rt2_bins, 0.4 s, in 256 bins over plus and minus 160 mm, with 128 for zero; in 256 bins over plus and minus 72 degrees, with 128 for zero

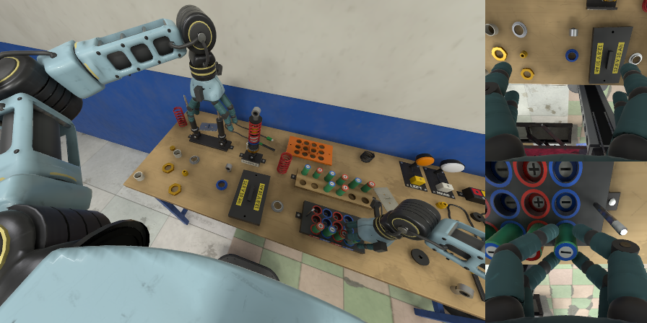R 340 -298 862, 0 0 -100, -1 -100 0, 14, tips 19 -15 131, 19 15 131, -19 14 131, -19 -15 131. L 470 238 1116, 0 0 -100, 0 -100 0, 112, tips 19 66 131, 19 -66 131, -19 -66 131, -19 66 131. Base. Camera 123 23 1447, 55 19 -81, 32 -95 0

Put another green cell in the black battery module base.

0 151 131 171 128 128 128 223 128 128 128 128 128 128 128 128 128 128 128 128 128 128 128 128 128 128 0 128 128 128 128 128 128 128 128 128 128 128 128 128 128 128
